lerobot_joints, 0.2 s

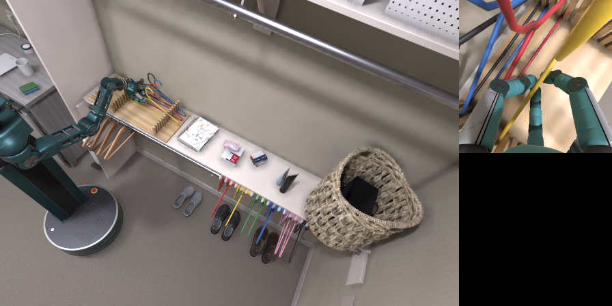R joints -90 66 72 -12 -76 155, 170 674 1090, 45 34 -82, 22 -94 -27, 10, tips 0 -7 151, 15 8 153, -14 8 153. Torso joints 567. Base. Camera 1099 -101 2320, -19 52 -83, 84 53 14
{"j1.pos": -89.8, "j2.pos": 65.6, "j3.pos": 71.9, "j4.pos": -11.8, "j5.pos": -75.6, "j6.pos": 155.0, "grip.pos": 7, "thumb_x.pos": 0.0, "thumb_y.pos": -6.8, "thumb_z.pos": 151.3, "index_x.pos": 14.6, "index_y.pos": 8.4, "index_z.pos": 153.2, "middle_x.pos": -14.3, "middle_y.pos": 8.3, "middle_z.pos": 153.4, "t1.pos": 567.0, "forward.pos": 0.0, "left.pos": 0.0, "turn_left.pos": 0.0}

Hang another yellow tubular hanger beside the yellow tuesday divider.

{"j1.pos": -89.8, "j2.pos": 65.6, "j3.pos": 71.9, "j4.pos": -11.8, "j5.pos": -75.6, "j6.pos": 155.0, "grip.pos": 2, "thumb_x.pos": 0.0, "thumb_y.pos": -6.6, "thumb_z.pos": 151.2, "index_x.pos": 10.6, "index_y.pos": 6.3, "index_z.pos": 152.5, "middle_x.pos": -10.6, "middle_y.pos": 6.3, "middle_z.pos": 152.6, "t1.pos": 567.0, "forward.pos": 0.0, "left.pos": 0.0, "turn_left.pos": 0.0}
